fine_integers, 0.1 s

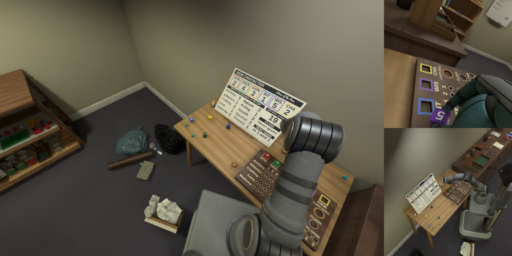R 412 -196 842, 10 -25 -96, -89 -46 3, 9, tips 13 24 104, 13 53 105, 5 37 53. Base. Camera 11 181 1483, 58 19 -80, 31 -95 0
41203,-19578,84206,25297,-15409,3187,928,1297,2355,10378,1270,5338,10527,535,3747,5285,0,0,0

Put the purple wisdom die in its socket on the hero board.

40038,-21428,84226,22909,-17180,4012,0,1389,3275,10134,1486,4408,10237,534,3755,5284,0,2,3
